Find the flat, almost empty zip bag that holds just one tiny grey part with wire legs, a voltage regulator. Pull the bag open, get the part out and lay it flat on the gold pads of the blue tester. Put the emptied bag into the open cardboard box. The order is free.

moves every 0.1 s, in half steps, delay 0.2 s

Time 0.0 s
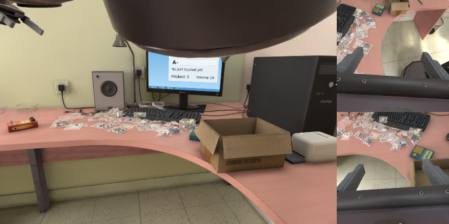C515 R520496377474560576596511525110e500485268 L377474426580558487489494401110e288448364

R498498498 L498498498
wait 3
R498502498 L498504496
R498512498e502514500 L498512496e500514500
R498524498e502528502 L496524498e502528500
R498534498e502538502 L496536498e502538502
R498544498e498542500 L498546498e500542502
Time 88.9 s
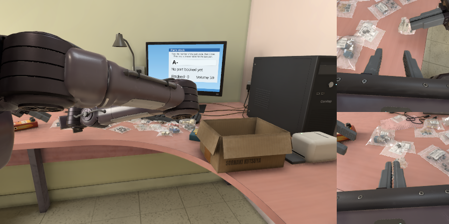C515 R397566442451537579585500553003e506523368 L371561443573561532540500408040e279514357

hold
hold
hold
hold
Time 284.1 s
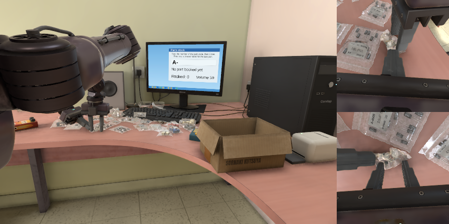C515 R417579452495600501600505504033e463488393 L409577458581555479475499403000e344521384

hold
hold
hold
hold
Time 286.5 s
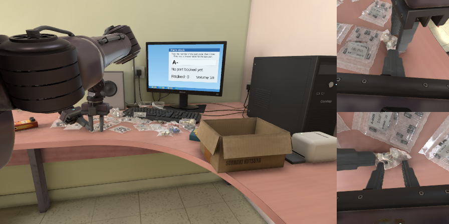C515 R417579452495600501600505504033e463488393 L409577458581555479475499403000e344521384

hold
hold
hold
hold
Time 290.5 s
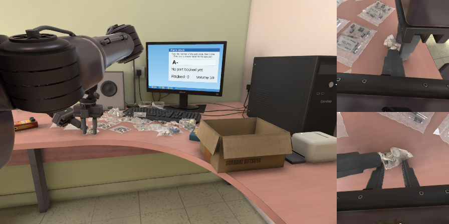C515 R412580444495600501600505504033e466488393 L407576450585553493492500400000e320504384

hold
hold
hold
R506498499500500498515
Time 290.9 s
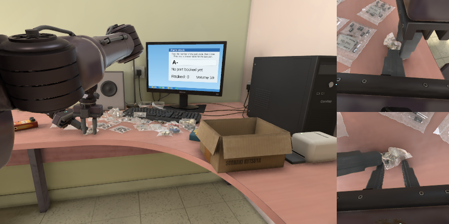C515 R412579444495600501600505504033e466488393 L407577450585552493492500400000e320505384

R514496498500502496531e494492499
R518494498503506490500
R518492498504508484540
R516492500506510487534
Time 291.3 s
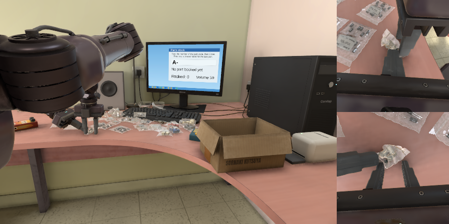C515 R414579444499600502600501502046e465486392 L407577450585552493492500400000e320505384

R514494500505512491500
R512496497503508494500
hold
hold
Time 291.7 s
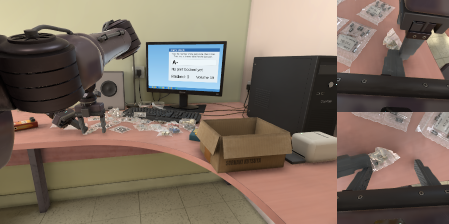C515 R417578444507600505600494495080e464485392 L407577450585552493492500400000e320505384

hold
R504500498
R506500499
R508498499
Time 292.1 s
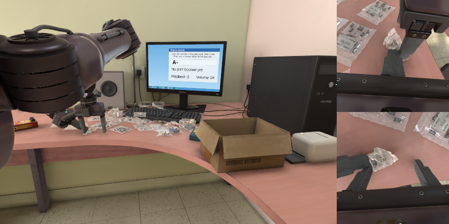C515 R418578444507600505600493495080e464484392 L407577450585552493492500400000e320505384

R506498501
R506500501
R506500499
R508500499
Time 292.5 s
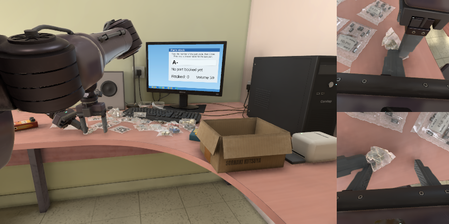C515 R419578445507600505600494496081e465484392 L407577450585552494492500400000e320505384

R506498501
R506498501
R506498499
R506498499
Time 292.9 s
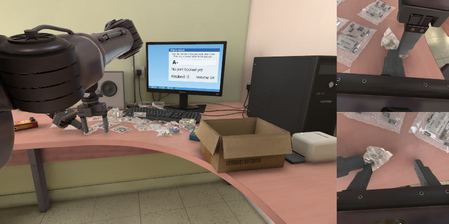C515 R420578445507600505600493496080e466484392 L407577450585552494492500400000e320505384

R506500501
hold
hold
R500498496
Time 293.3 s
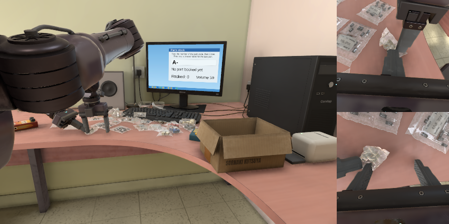C515 R421578445507600505600493495080e466484392 L407577450585552493492500400000e320505384

L498504498
hold
hold
hold
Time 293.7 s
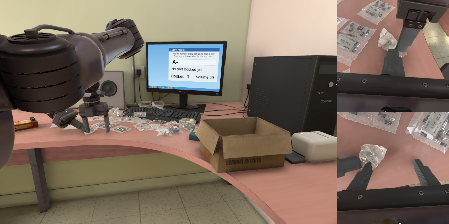C515 R421578445507600505600493495080e466484392 L407577450585552493492500400000e320506384

hold
hold
hold
hold
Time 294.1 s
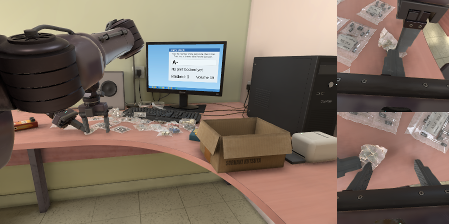C515 R421578445507600505600493495080e466484392 L407577450585552493492500400000e320506384

hold
hold
hold
hold
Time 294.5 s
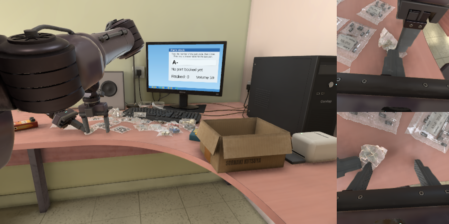C515 R421578445507600505600493495080e466484392 L407577450585552493492500400000e320506384

hold
hold
hold
hold
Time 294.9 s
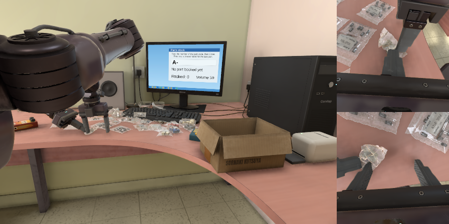C515 R421578445507600505600493495080e466484392 L407577450585552493492500400000e320506384

hold
hold
hold
hold
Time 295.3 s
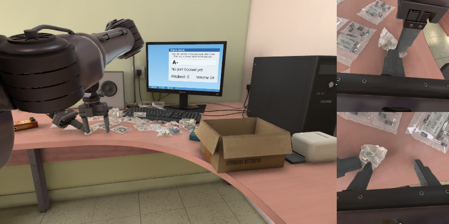C515 R421578445507600505600493495080e466484392 L407577450585552493492500400000e320506384

hold
hold
hold
hold
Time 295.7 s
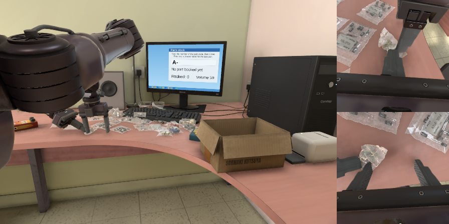C515 R421578445507600505600493495080e466484392 L407577450585552493492500400000e320506384

hold
hold
hold
hold
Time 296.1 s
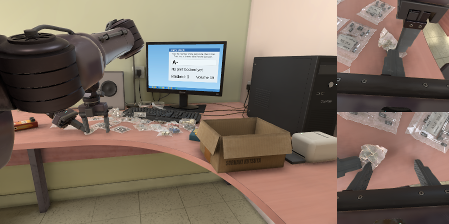C515 R421578445507600505600493495080e466484392 L407577450585552493492500400000e320506384

hold
hold
hold
R500494498
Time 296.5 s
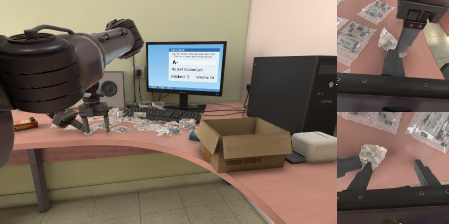C515 R421578445507600505600493495080e466484392 L407577450585552493492500400000e320506384

R498488496
R497486494
R497488494
R493490493
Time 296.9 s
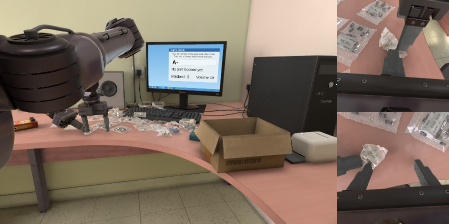C515 R421576444507600505600493495080e467483392 L407577450585552493492500400000e320506384

R489492491
R487494490
R487496490
R491496493
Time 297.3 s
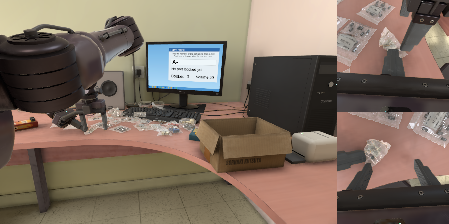C515 R418574443507600505600493495080e466483391 L407577450585552493492500400000e320506384

hold
hold
hold
hold
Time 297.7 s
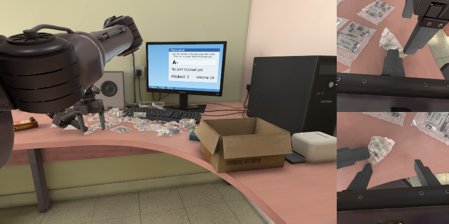C515 R417574442507600505600493495080e466482391 L407577450585552493492500400000e320506384

hold
hold
hold
hold
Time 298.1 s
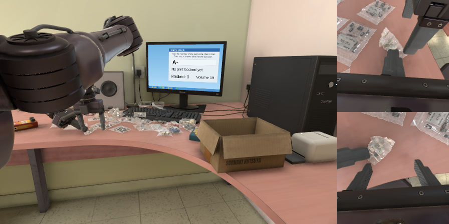C515 R417574442507600505600493495080e466482391 L407577450585552493492500400000e320506384

hold
hold
hold
hold
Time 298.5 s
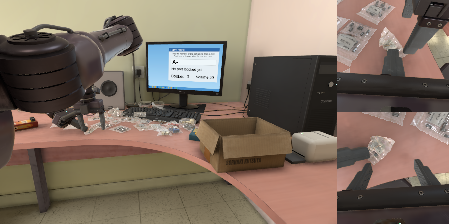C515 R417574442507600505600493495080e466482391 L407577450585552493492500400000e320506384

hold
hold
hold
hold
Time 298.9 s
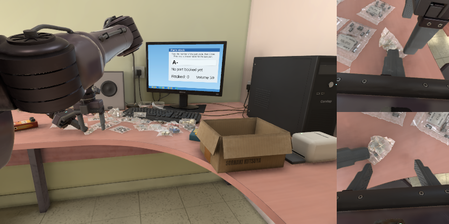C515 R417574442507600505600493495080e466482391 L407577450585552493492500400000e320506384

hold
hold
hold
hold
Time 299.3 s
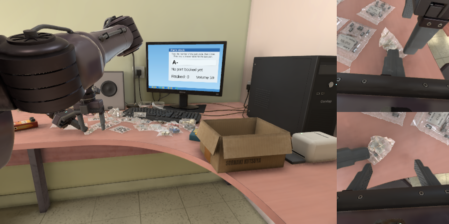C515 R417574442507600505600493495080e466482391 L407577450585552493492500400000e320506384

hold
R500500498
hold
hold
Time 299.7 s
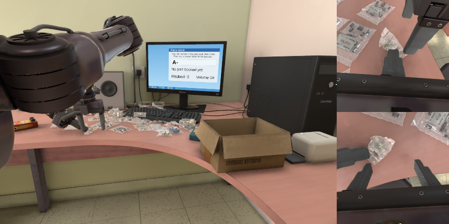C515 R417574442507600505600493495080e466482391 L407577450585552493492500400000e320506384

hold
hold
hold
hold
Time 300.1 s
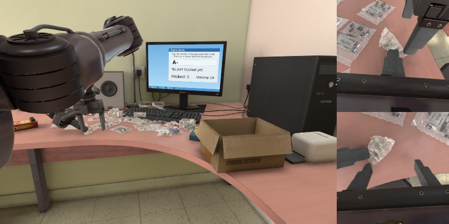C515 R417574442507600505600493495080e466483391 L407577450585552493492500400000e320506384

hold
hold
hold
hold
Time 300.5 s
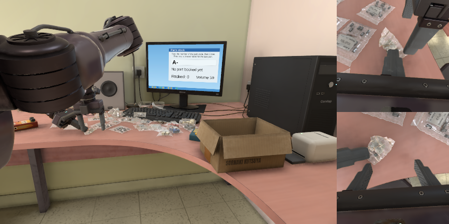C515 R417574442507600505600493495080e466483391 L407577450585552493492500400000e320506384

hold
hold
hold
hold
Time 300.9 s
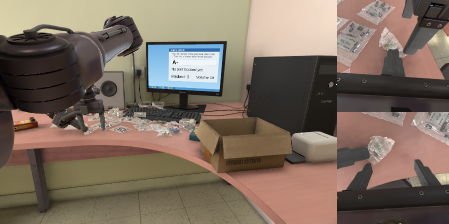C515 R417574442507600505600493495080e466483391 L407577450585552493492500400000e320506384

hold
hold
hold
hold
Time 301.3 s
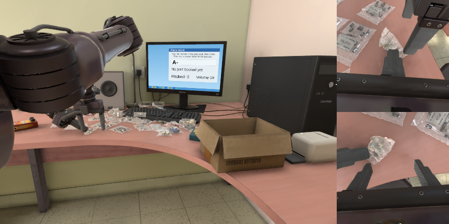C515 R417574442507600505600493495080e466483391 L407577450585552493492500400000e320506384

hold
hold
hold
hold
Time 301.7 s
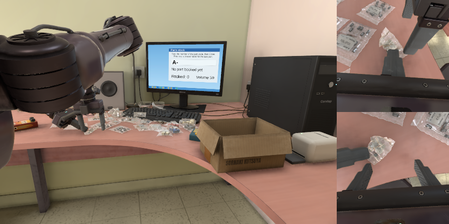C515 R417574442507600505600493495080e466483391 L407577450585552493492500400000e320506384

hold
hold
hold
hold
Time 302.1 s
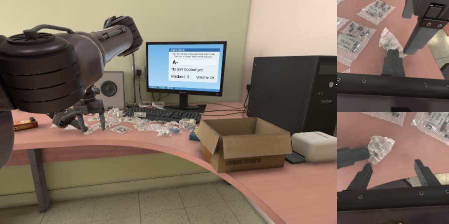C515 R417574442507600505600493495080e466483391 L407577450585552493492500400000e320506384

hold
hold
hold
hold
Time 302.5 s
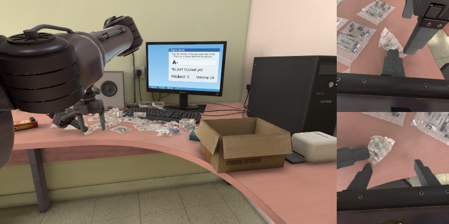C515 R417574442507600505600493495080e466483391 L407577450585552493492500400000e320506384

hold
hold
hold
hold
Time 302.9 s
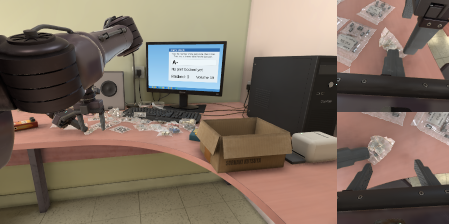C515 R417574442507600505600493495080e466483391 L407577450585552493492500400000e320506384

hold
hold
hold
hold
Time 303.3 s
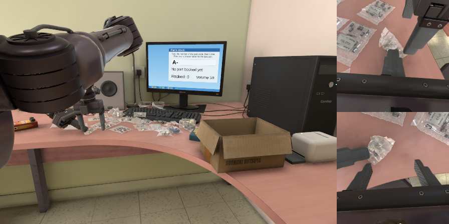C515 R417574442507600505600493495080e466483391 L407577450585552493492500400000e320506384

hold
hold
hold
hold
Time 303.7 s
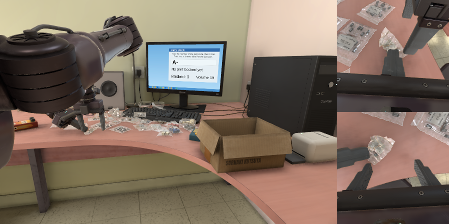C515 R417574442507600505600493495080e466483391 L407577450585552493492500400000e320506384

hold
hold
hold
hold
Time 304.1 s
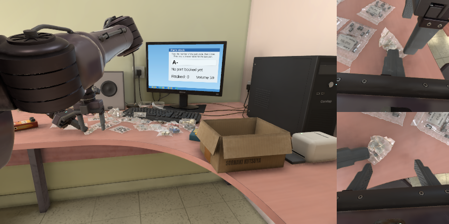C515 R417574442507600505600493495080e466483391 L407577450585552493492500400000e320506384

hold
hold
hold
hold
